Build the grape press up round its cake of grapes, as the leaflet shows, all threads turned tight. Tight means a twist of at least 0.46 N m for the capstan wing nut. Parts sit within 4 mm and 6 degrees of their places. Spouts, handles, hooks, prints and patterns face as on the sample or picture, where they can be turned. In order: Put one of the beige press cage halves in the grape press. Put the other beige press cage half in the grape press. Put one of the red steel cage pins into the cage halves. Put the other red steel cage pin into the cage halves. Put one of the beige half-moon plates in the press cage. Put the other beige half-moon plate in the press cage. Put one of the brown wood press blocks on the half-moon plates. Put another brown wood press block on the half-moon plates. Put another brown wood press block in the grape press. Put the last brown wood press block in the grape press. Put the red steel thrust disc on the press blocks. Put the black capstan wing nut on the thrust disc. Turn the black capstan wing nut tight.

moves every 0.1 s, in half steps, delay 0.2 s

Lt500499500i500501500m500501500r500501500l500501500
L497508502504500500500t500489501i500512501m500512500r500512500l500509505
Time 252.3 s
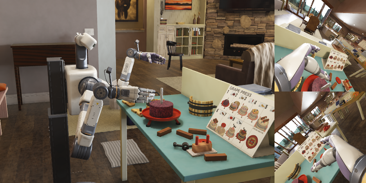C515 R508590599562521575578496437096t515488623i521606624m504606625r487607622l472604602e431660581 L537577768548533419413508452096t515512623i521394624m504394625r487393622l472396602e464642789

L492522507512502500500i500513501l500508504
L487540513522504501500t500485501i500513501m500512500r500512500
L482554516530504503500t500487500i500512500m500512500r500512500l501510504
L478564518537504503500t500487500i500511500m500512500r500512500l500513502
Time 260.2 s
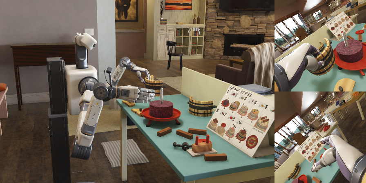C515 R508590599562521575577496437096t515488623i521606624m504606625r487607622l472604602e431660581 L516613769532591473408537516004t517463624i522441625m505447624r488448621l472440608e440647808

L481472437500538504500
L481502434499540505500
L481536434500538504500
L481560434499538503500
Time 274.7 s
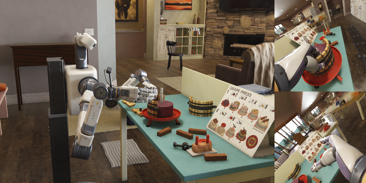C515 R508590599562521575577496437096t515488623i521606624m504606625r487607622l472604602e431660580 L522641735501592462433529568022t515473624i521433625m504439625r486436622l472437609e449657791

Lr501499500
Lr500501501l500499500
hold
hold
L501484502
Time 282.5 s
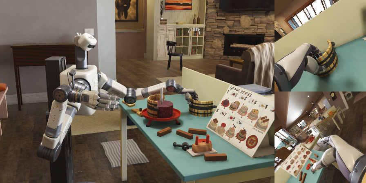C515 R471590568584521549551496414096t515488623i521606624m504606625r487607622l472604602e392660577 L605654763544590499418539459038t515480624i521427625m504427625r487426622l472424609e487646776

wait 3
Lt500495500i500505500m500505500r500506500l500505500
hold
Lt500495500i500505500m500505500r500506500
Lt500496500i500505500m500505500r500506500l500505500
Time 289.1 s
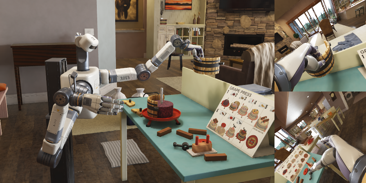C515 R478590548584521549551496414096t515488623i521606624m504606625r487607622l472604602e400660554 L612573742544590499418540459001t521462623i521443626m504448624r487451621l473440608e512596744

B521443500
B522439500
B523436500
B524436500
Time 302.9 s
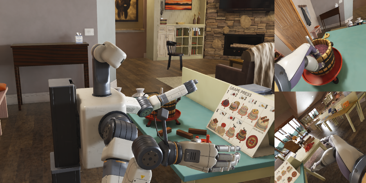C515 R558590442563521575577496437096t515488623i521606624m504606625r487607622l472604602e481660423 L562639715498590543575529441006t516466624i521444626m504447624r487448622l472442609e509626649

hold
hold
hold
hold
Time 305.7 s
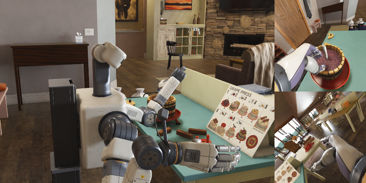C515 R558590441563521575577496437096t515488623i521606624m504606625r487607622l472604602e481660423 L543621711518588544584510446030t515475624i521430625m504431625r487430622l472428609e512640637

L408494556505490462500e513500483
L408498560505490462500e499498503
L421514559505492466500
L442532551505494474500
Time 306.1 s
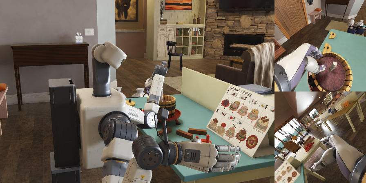C515 R558590441563521575577496437096t515488623i521606624m504606625r487607622l472604602e481660423 L526619722538579548587488452030t515476625i521430625m504431625r487430622l472428609e514641633

L470544535504496484500
L490542518
L501528506
hold
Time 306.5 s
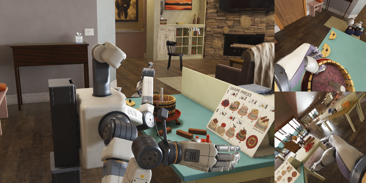C515 R558590442563521575577496437096t515488623i521606624m504606625r487607622l472604602e481660423 L518626730546573551586478454030t515476625i521430625m504431625r487430622l472428609e510645634

hold
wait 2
L502514503
L503528505
L504542507499500498500
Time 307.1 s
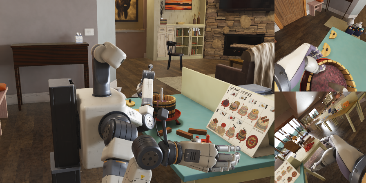C515 R558590442563521575577496437096t515488623i521606624m504606625r487607622l472604602e481660423 L518628730546573551586478454030t515476625i521430625m504431625r487430622l472428609e510646634

L505544509
L505540509
L503532505
L502518503
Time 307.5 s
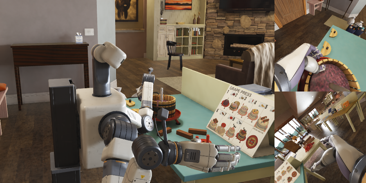C515 R558590442563521575577496437096t515488623i521606624m504606625r487607622l472604602e481660423 L519636732547572551586477454030t515476625i521430625m504431625r487430622l472428609e508650632

hold
L500500500
hold
hold
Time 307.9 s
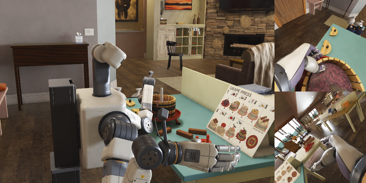C515 R558590442563521575577496437096t515488623i521606624m504606625r487607622l472604602e481660423 L520639732547573551586477454030t515476625i521430625m504431625r487430622l472428609e508651631

hold
Lt500494500i500505500m500505500r500505500l500505500
hold
Lt500494500i500505500m500505500r500505500l500505500
Lt500495500i500505500m500505500r500505500l500505500
Lt500495500i500505500m500505500r500505500l500505500
Lt500495500i500505500m500505500r500505500l500505500
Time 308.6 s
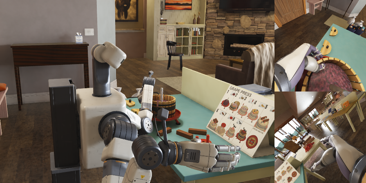C515 R558590442563521575577496437096t515488623i521606624m504606625r487607622l472604602e481660423 L520639732547573551586477454019t515470625i521436625m504436625r487435622l472433609e508651631

Lt500495500i500505500m500505500r500506500l500505500
Lt500499500i500505500m500505500r500505500l500505500
Li500505500m499500500r500506500l500505500
Lt500495498i500502499m500502499r500505500l500506500
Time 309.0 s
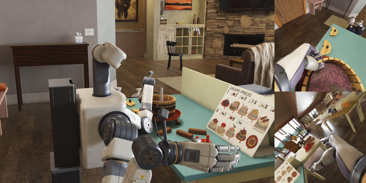C515 R558590441563521575577496437096t515488623i521606624m504606625r487607622l472604602e481660423 L520639732547573551586477454009t515465625i521442626m504441626r487442622l472439609e508651631

Lt501486495i500504498m500503498r500502499l500504500
Lt502478493i500507497m500505498r501504498
Lt502478492i500509496m500506497
hold
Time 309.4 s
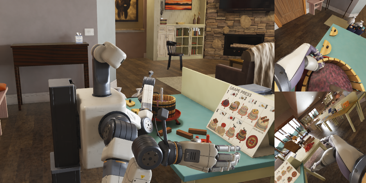C515 R558590442563521575577496437096t515488623i521606624m504606625r487607622l472604602e481660423 L520639732546573551586477454007t515465624i521443625m504442625r487445622l472446609e508651631

Li499510496
hold
hold
L499500498500496500500
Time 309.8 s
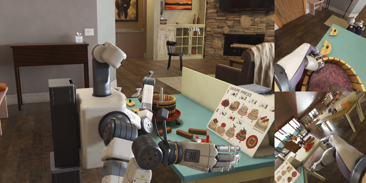C515 R558590442563521575577496437096t515488623i521606624m504606625r487607622l472604602e481660423 L520639732546573551586478454005t516463624i521443625m504442625r487445622l472446609e508651631

L500500496500492500500
hold
hold
hold
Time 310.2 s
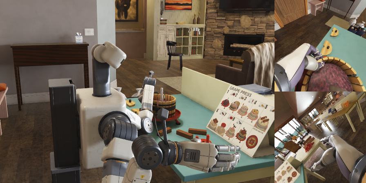C515 R558590442563521575577496437096t515488623i521606624m504606625r487607622l472604602e481660423 L519639732544573552587478457005t516463624i521443625m504442625r487445622l472446609e508651631

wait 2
Lt501490497i500505498m500503499r500502499
Lt500501500i500501500m500501500r500501500
Lt500502500i500498500m500498500r500498500l500498500
Lt500504500i500496500m500496500r500495500l500495500
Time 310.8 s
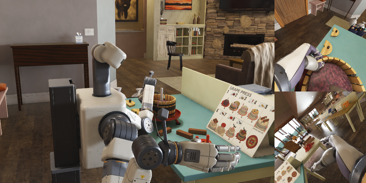C515 R558590442563521575577496437096t515488623i521606624m504606625r487607622l472604602e481660423 L519639732544573552587478457007t516464624i521443625m504442625r487445622l472446609e508650631

Lt500508500i500490500m500490500r500488500l500485500
Lt500509499m500492500r500490499
Lt500506500r500492500
Lt500502500r500497500
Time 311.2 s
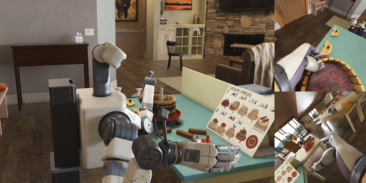C515 R558590442563521575577496437096t515488623i521606624m504606625r487607622l472604602e481660423 L519639732544573552587478457023t515472624i521435625m504434625r487435622l472433609e508650631

Lr500499500l500499500
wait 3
Lt500495500i500504500m500505500r500505500l500505500
hold
Lt500495500i500505500m500505500r500505500l500505500
Lt499496500i500505500m500505500r500505500l500505500
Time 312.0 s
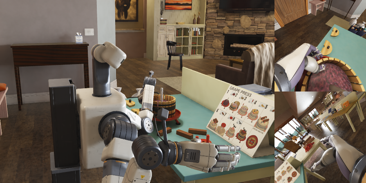C515 R558590442563521575577496437096t515488623i521606624m504606625r487607622l472604602e481660423 L519639732544573552587478457022t515472624i521434625m504435625r487434622l473433609e508650631

Lt499496500i500505500m500505500r500505500l500505500
Lt500496500i500505500m500505500r500505500l500505500
Lt500495500i500505500m500505500r500505500l500506500
Lt500500499i500505500m500501500r500505500l500506500
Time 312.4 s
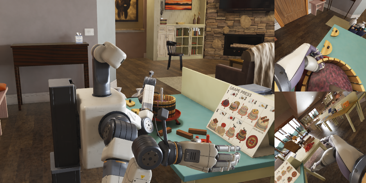C515 R558590442563521575577496437096t515488623i521606624m504606625r487607622l472604602e481660423 L519639732544573552587478457011t515467624i521440625m504441625r487441622l473439609e508650631

Li500505500r500505500l500506500
Lt501494498i500502499m501503499r500505500
Lt501484496i499504498m501504498r500502499
L500498500t502477493i499507497m500506498r501503499
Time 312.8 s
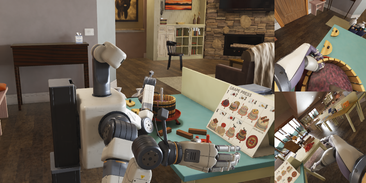C515 R558590442563521575577496437096t515488623i521606624m504606625r487607622l472604602e481660423 L519639732544573552587478457009t515468624i521445626m504443626r487446622l472446610e508650631

Lt502477492i499509496r501504498
Lt502480493m500507497r501504498
Li499510496
hold
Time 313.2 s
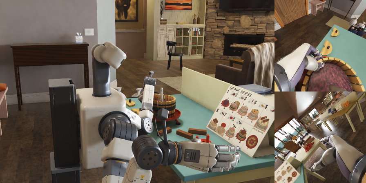C515 R558590442563521575577496437096t515488623i521606624m504606625r487607622l472604602e481660423 L519639732544573552587478457006t515464624i521444625m503443626r487445622l473447609e508650631

hold
L498500501
L498500501499498498500
hold
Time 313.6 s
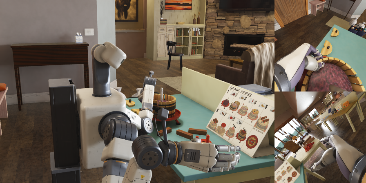C515 R558590442563521575577496437096t515488623i521606624m504606625r487607622l472604602e481660423 L519639732544573552587478457005t515464624i520444625m504443625r487446622l473447609e508650631

hold
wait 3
L498500501
L497500502
hold
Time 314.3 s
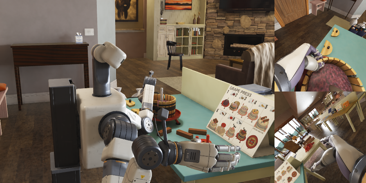C515 R558590442563521575577496437096t515488623i521606624m504606625r487607622l472604602e481660423 L519639732544573553588478458005t515464624i520444625m504443625r487446622l473447609e508650631

hold
L498500501
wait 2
Lt501481493i500510496
hold
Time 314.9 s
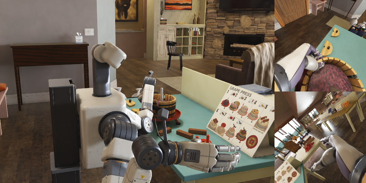C515 R558590442563521575577496437096t515488623i521606624m504606625r487607622l472604602e481660423 L519639732544573552588478458005t515464624i521444625m504444625r487446622l473447609e508650631

hold
L498500501500498500500
L497500502
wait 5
Lt500490497i500505498m500503498r500502499
Lt499500500i500501500m500501500r500501500
Lt500502500i500498500m500498500r500498500l500498500
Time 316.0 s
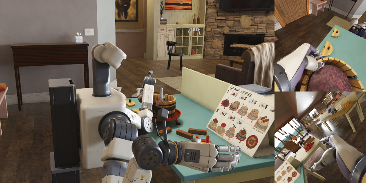C515 R558590442563521575577496437096t515488623i521606624m504606625r487607622l472604602e481660423 L518639732543573553588478458005t515464624i521444625m504444625r487446622l473447609e508650631

Lt500504500i500496500m500496500r500496500l500495500
Lt501508500i500489500m500490500r500488500l500484500
Lt501509499m500490500r501490499
Lt500505500m500494500r500491500l499490500
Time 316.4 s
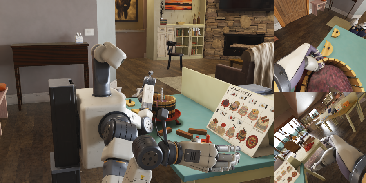C515 R558590442563521575577496437096t515488623i521606624m504606625r487607622l472604602e481660423 L518639733543573553588478458012t515468625i521441625m503441625r487443622l473444609e508650631

Ll500496500
hold
Lt500499500
hold
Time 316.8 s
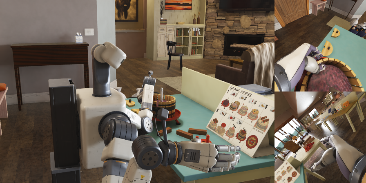C515 R558590442563521575577496437096t515488623i521606624m504606625r487607622l472604602e481660423 L518639732544573553588478458026t515474624i521433625m503433625r487432622l473430610e508650631

hold
Lt500494500i500505500m501505500r500506500l500505500
Lt500495500
Lt500495500i500506500m500505500r500506500l500506500
Lt500495500i500506500m500505500r500506500l500506500
Li500506500m500505500r500506500l500506500
Lt500496500i500506500m500505500r500506500l500506500
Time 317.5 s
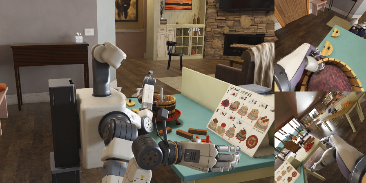C515 R558590442563521575577496437096t515488623i521606624m504606625r487607622l472604602e481660423 L518639732544573553588478458016t515469624i521438626m504438625r487438622l473436610e508650631

Lt500501500i500506500m500506500r500506500l500506499
Lt500501500i500506500m500501500r500506500l500506499
Lt500493498i500503499m500501499r501502499
Lt501483495i500504497m500501498r501503499l500502500
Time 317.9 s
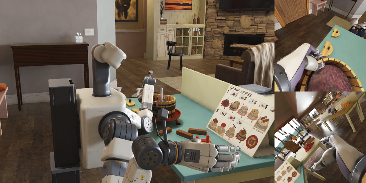C515 R558590442563521575577496437096t515488623i521606624m504606625r487607622l472604602e481660423 L518639732544573553588478458009t515468625i521445626m504443626r487445622l473444609e508650631

Lt502476492i499507496m500504498r501503499
Lt502478492i499509496m500505498r500503499
Li499510496m500506498r500505498
hold
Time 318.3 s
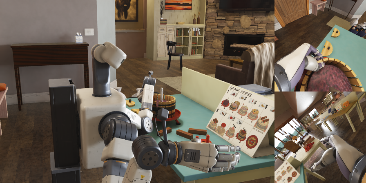C515 R558590442563521575577496437096t515488623i521606624m504606625r487607622l472604602e481660423 L518639732543573553588478458006t515465624i521445625m504443625r487445623l473447609e508650631

Lr501505498
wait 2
L505500497501498497500
L508500493501496497500
L508500493
